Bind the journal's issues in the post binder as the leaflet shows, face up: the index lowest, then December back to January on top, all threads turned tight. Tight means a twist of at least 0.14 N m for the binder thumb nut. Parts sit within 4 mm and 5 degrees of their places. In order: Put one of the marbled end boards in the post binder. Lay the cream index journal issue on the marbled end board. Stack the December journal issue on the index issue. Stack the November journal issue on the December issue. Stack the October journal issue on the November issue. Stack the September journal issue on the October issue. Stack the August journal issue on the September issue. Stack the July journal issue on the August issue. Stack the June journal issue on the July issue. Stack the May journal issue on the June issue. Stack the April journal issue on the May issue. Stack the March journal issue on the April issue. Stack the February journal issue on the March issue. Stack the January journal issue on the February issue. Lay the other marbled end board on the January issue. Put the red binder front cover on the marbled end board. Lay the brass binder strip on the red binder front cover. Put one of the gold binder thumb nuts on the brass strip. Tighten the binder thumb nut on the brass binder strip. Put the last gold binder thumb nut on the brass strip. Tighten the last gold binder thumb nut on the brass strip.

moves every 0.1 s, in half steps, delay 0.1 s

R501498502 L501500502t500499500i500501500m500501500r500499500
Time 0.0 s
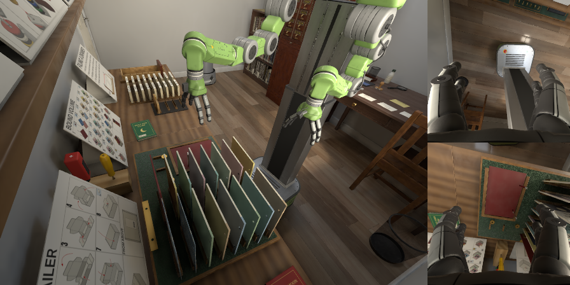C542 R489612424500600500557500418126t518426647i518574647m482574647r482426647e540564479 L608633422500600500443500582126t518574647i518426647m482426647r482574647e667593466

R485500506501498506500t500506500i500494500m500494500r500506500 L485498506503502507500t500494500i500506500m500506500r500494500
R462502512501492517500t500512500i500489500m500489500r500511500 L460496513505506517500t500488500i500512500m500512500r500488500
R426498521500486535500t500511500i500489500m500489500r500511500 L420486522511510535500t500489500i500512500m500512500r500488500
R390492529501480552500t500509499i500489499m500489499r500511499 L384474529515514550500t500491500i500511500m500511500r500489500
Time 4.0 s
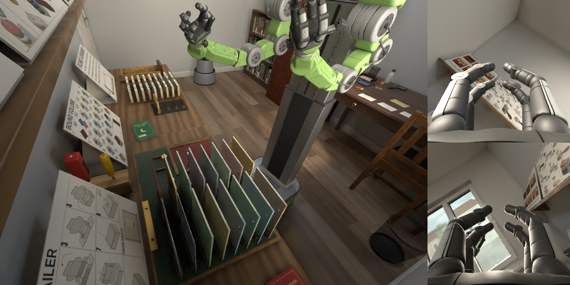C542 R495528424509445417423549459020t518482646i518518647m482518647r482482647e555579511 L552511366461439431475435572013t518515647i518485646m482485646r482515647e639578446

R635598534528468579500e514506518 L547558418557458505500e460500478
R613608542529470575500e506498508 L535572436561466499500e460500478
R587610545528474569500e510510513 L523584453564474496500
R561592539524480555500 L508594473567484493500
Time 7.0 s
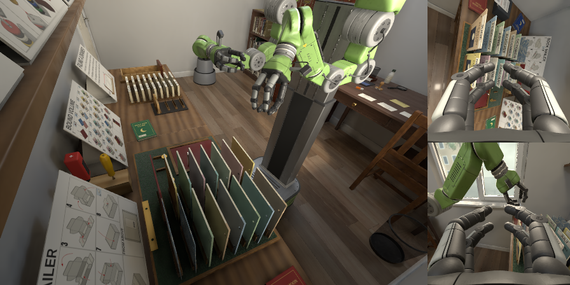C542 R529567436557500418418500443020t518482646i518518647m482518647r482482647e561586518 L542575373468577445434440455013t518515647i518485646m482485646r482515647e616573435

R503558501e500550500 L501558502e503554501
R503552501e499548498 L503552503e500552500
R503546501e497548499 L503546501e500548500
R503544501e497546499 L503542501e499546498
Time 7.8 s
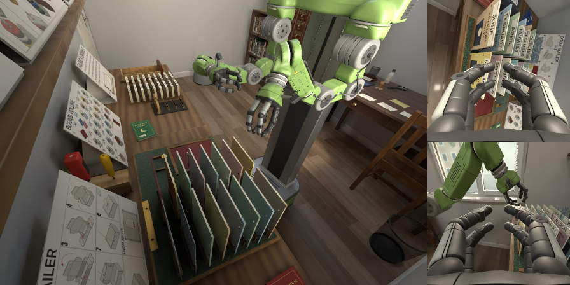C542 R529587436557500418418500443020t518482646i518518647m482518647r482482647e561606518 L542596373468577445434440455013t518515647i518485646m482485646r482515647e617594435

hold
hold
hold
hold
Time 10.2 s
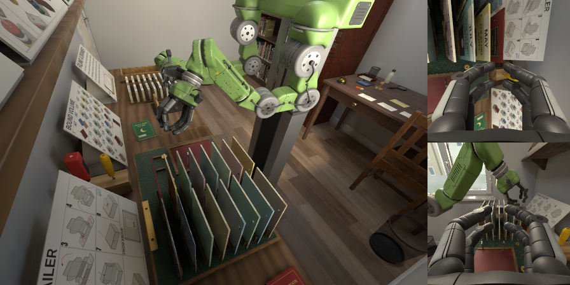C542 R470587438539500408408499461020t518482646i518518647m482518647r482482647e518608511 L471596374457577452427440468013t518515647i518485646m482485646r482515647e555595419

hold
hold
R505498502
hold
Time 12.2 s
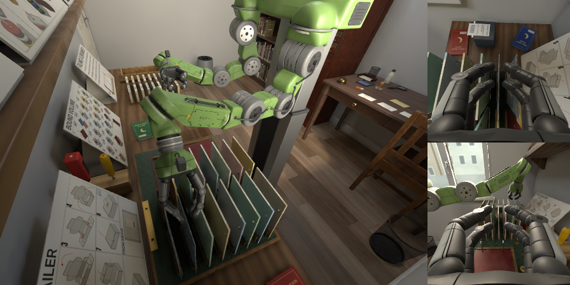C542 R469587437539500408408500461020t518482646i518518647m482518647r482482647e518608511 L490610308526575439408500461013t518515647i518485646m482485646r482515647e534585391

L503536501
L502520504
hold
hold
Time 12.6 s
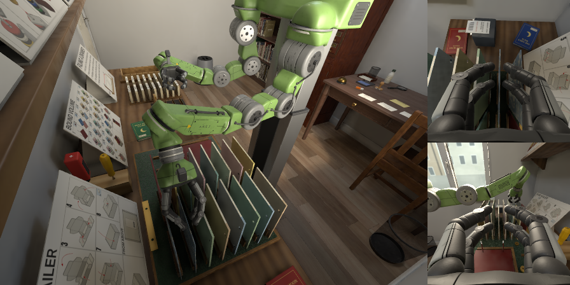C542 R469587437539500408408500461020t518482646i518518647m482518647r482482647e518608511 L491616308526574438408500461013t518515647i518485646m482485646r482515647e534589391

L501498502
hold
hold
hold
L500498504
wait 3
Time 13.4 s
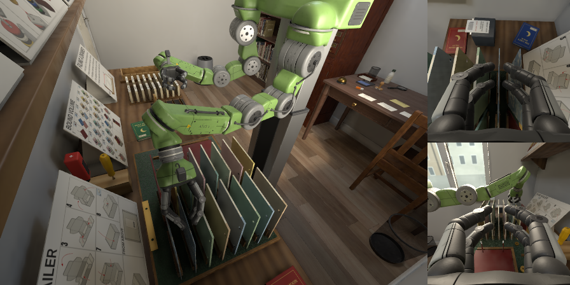C542 R469587437539500408408500461020t518482646i518518647m482518647r482482647e518608511 L490616308526574438408500461013t518515647i518485646m482485646r482515647e534589391

Lt500494500i500504500m500504500r500495500
hold
Lt500494500i500504500m500504500r500495500
Lt500494500i500505500m500505500r500495500
Lt500495500r500495500
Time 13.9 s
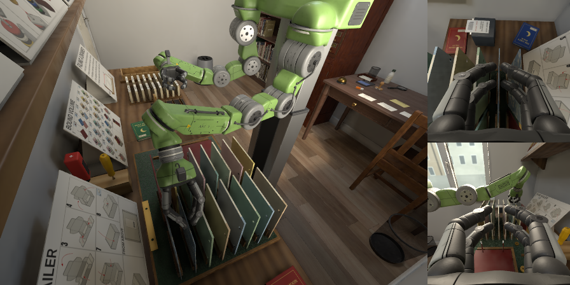C542 R469587437539500408408500461020t518482646i518518647m482518647r482482647e518608511 L490616308526574438408500461004t518509647i518489646m482489646r482511647e534589391

Li500505500m500505500r500495500
Li500505500m500505500r500496500
Lt500493497i500509496m500509496r500491496
Lt500491495i500512494m500512494r500488493
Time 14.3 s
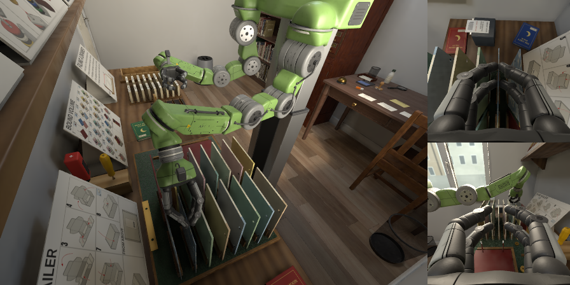C542 R469587437539500408408500461020t518482646i518518647m482518647r482482647e518608511 L490616308526574438408500461000t518506647i518492647m482492647r482507647e534589391

Lt500496498i500504497m500504497r500495497
hold
Li500503498
hold
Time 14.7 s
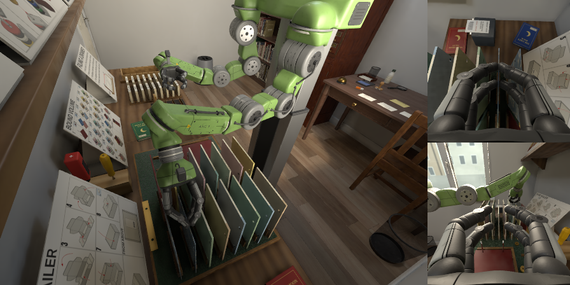C542 R469587437539500408408500461020t518482646i518518647m482518647r482482647e517608511 L490616308526574438408500461000t518505647i518492646m482492646r482507646e534589391

R504496489 L503488501
R510492467 L501470502t500498498
R516488443 L501454502
R521484423 L502446504
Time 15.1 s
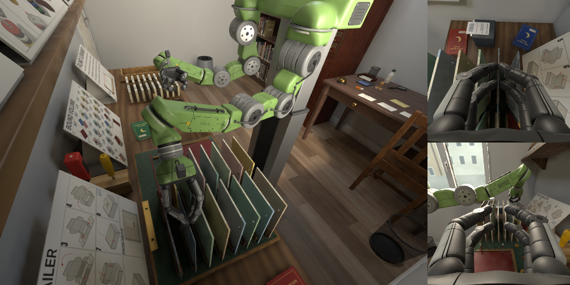C542 R470587433540500408408500460020t518482646i518518647m482518647r482482647e517608510 L490612308526574438408500461000t518505646i518492646m482492646r482507646e534588391

R524482411 L501436502
R525482408 L501424502i500503499
R524482406 L503414501
R522482407 L503410503
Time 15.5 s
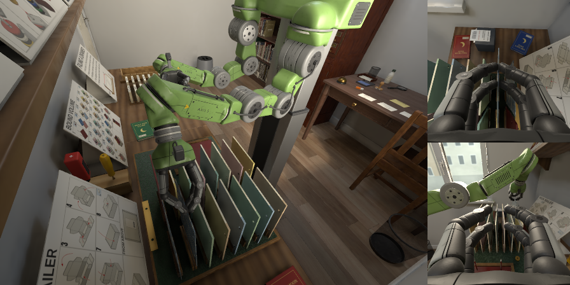C542 R475583414540500408408500460020t518482646i518518647m482518647r482482647e516608505 L490598308526574438408500461000t518505646i518492646m482492646r482507646e532581390

R523482409 L503408503
R523482409 L502410504
R525482408 L501410502
R523480409 L501410502
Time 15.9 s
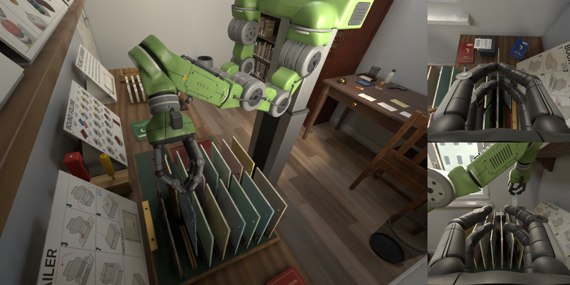C542 R479580394540500408408500460020t518482646i518518647m482518647r482482647e513605496 L490580308526574438408500461000t518505646i518492646m482492646r482507646e530569389

R523480409 L506410504e487444490
R522480407e493488468 L512414508e490448493
R522482407e488472442 L531430515e504472498
R523482409e487464440 L555458526
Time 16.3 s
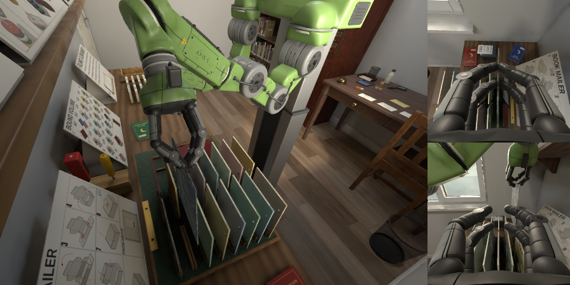C542 R484576374540500408408500460020t518482646i518518647m482518647r482482647e511601485 L491562309526574438408500461000t518505646i518492646m482492646r482507646e528556387

R525480408 L564480531
R525482408 L556492528
R524482415 L537496519
R522486425
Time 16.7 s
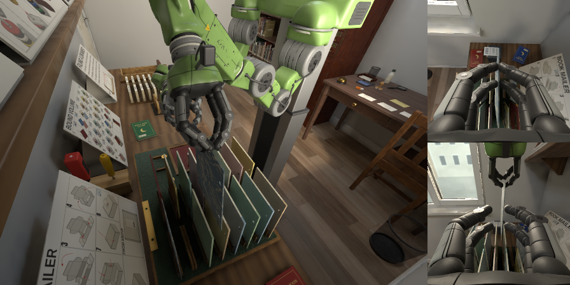C542 R489572354540500408408500460020t518482646i518518647m482518647r482482647e508594473 L503558314525574438408499461000t518505646i518492646m482492646r482507646e535557390

R518490437
R516494452
R515496460
R519496463 L504496505
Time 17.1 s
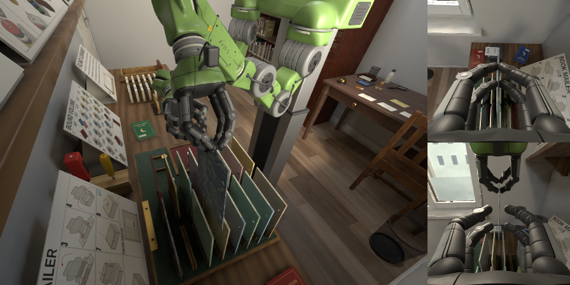C542 R492571341540500408408500460020t518482646i518518647m482518647r482482647e508588463 L503558314526574438408500461000t518505646i518492646m482492646r482507646e536558391

R518496466
R517498469
R512498477
Lt500497499
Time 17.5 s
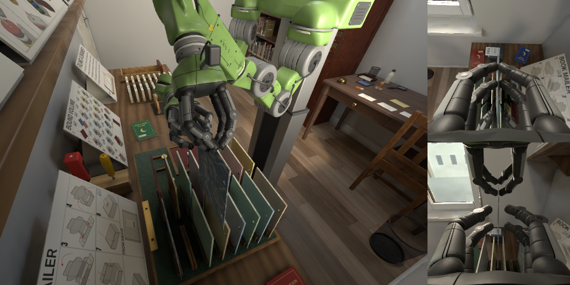C542 R496570333540500408408500460020t518482646i518518647m482518647r482482647e508584458 L504558314526574438408500461000t518505646i518492646m482492646r482507646e536558391

hold
R502498505
hold
hold
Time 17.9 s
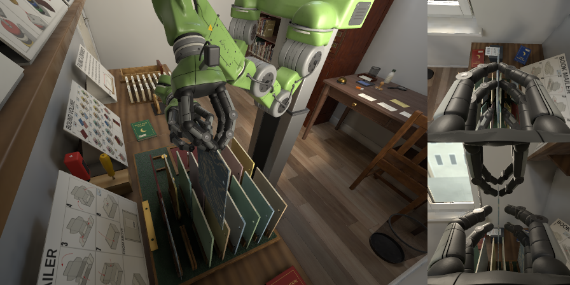C542 R496571332539500408408500461020t518482646i518518647m482518647r482482647e509584457 L503558314526574438408500461000t518505646i518492646m482492646r482507646e536558391

R502498504
R500498504
hold
R501496506
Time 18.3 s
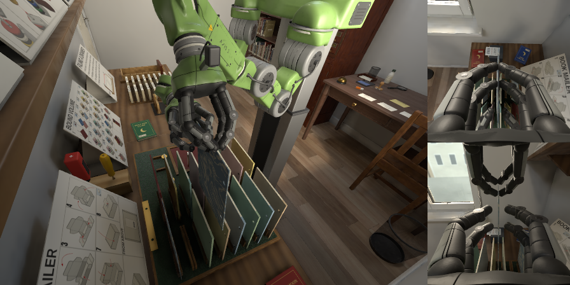C542 R496571332539500408408500461020t518482646i518518647m482518647r482482647e509584457 L504558314526574438408500461000t518505646i518492646m482492646r482507646e536558391

hold
hold
hold
hold
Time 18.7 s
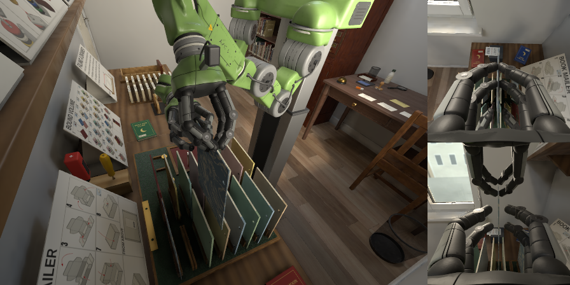C542 R496571332539500408408500461020t518482646i518518647m482518647r482482647e509584457 L504558314526574438408500461000t518505646i518492646m482492646r482507646e536558391

hold
hold
hold
hold
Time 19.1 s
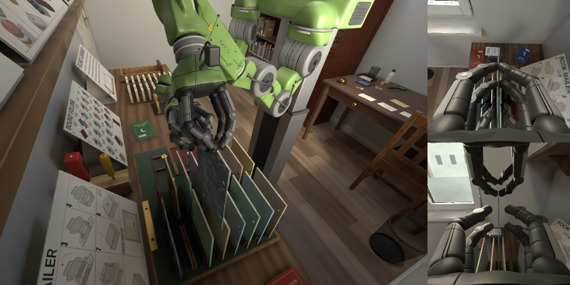C542 R496571332539500408408500461020t518482646i518518647m482518647r482482647e509584457 L504558314526574438408500461000t518505646i518492646m482492646r482507646e536558391

hold
hold
Rt500501500i500497500m500497500r500502500
Rt500504500i500495500m500495500r500505500
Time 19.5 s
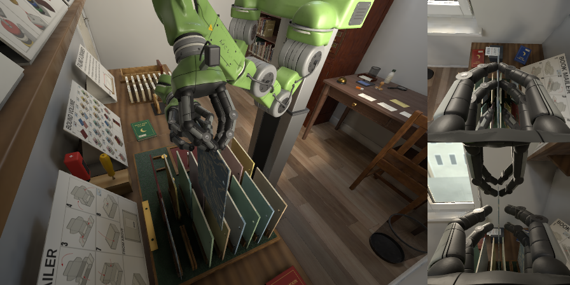C542 R496571332539500408408500461020t518482646i518518647m482518647r482482647e509584457 L504558314526574438408500461000t518505646i518492646m482492646r482507646e536558391

Ri500495500m500495500
Rt500504500i500494500m500494500r500505500
Rt500504501i500494500m500494500r500505500 Lt500498499
Rt500504501i500494500m500494500r500505500
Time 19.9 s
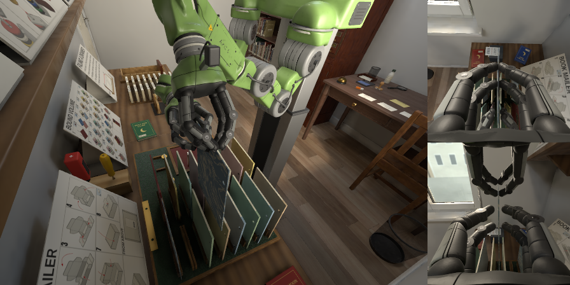C542 R496571332539500408408500461010t518486646i518512647m482512647r482487647e509584457 L504558314526574438408500461000t518505646i518492646m482492646r482507646e536558391

Rt500504500i500494500m500494500r500505500
Rt500506500i500495500m500495500r500505500
Rt500506500r500505500
Rt500501499i500498499m500497499r500502499
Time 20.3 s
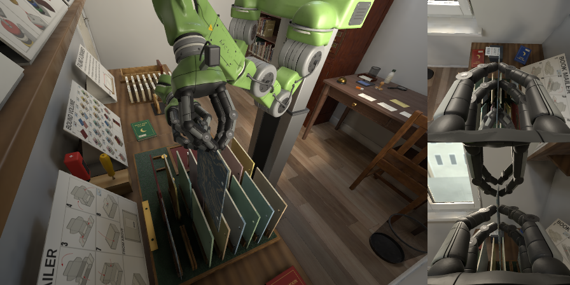C542 R496571332539500408408500461000t518491647i518507647m482507648r482491647e509584457 L504558314526574438408500461000t518505646i518492646m482492646r482507646e536558391

Rt500508495i500484492m500484492r500514493
Rt500517489i500471482m500472482r500527483
Rt500524485i500464474m500464474r500535475
Ri500466476m500465476r500535477
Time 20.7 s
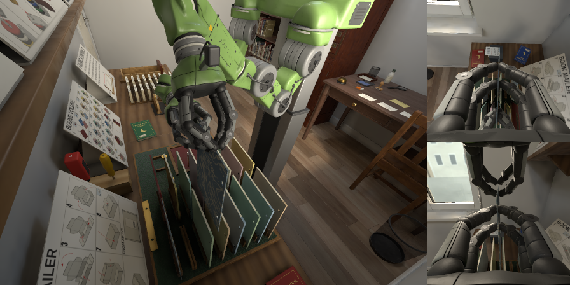C542 R496570332539500408408500461000t518493646i518505646m482505646r482493646e509584457 L503558314526574438408500461000t518505646i518492646m482492646r482507646e536558391

Rr500534477
Rm500466477
hold
Lt500497499
hold
Lt500498499i500503499m500504499r500496498
Lt500503499i500499499m500500499r500501499
Lt500509500i500494500m500495500r500506500
Lt500510500i500492500m500493500r500508500
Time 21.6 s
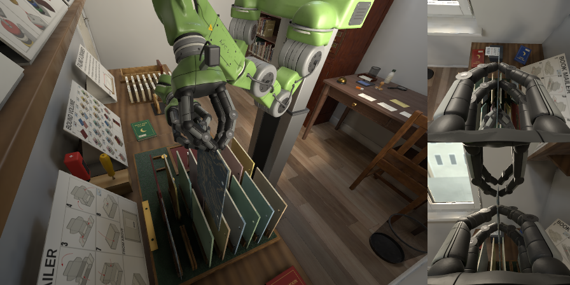C542 R496571332539500408408500461000t518493645i518505646m482505646r482493646e509584457 L504558314526574438408500461000t518507646i518492646m482492646r482508646e536558391

Lt500508501i500493501
hold
Lt500500501i500499501
hold
Lt500499500
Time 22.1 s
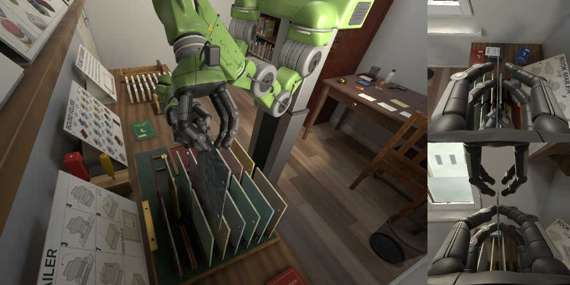C542 R496571332539500408408500461000t518493645i518504646m482505646r482493646e509584457 L504558314526574438408500461015t518515647i518484647m482485646r482515646e536558391

Li500501500
R498498514 L502492504
R489498535499500498500 L502480504
R475498563501500497500 L502474505
R462498593502500495500
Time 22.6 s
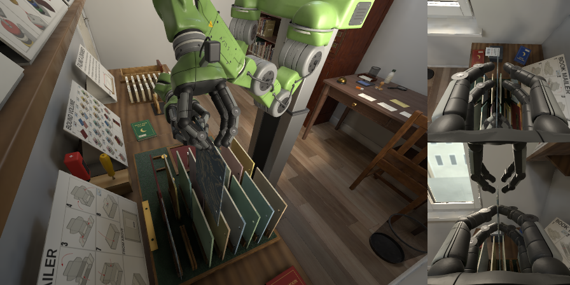C542 R494571336539500408408501461000t518493645i518504646m482505646r482493646e508585459 L504556314526574439408500461014t518515647i518485647m482485646r482515646e536556391

R454498614502498495500 L501492506
R451498622501498493500
R449498623501498493500
R448498626504498494500
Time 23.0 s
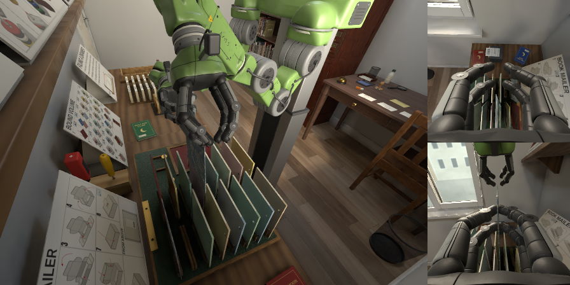C542 R484571359539500408408505461000t518493645i518504646m482505646r482493646e507593472 L503554314526574438408500461014t518515647i518485647m482485646r482515646e536555391

R448498626504498494500 L503506501
R448500626503498492500 L498524501503500501500
R450508625503498488500 L493544499505500502500
R454522623505498482500e496512556 L489562496506500504500
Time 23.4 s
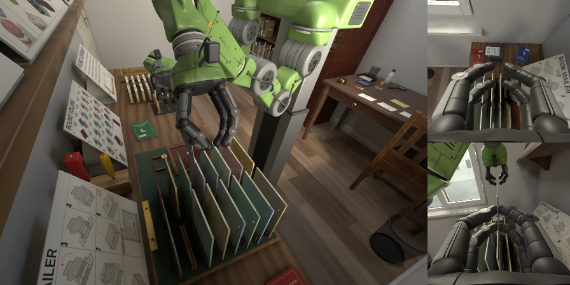C542 R473571385539500408408511461000t518493645i518504646m482505646r482493646e506597486 L503558314526575440408500461014t518515647i518485647m482485646r482515646e536556390

R461544620510498474500e504514555 L489566496506500504500
R467562613515498465500e509518551 L492552497505500502500
R472576606518498457500e512520547 L496530500505500502500
R475584603520498452500
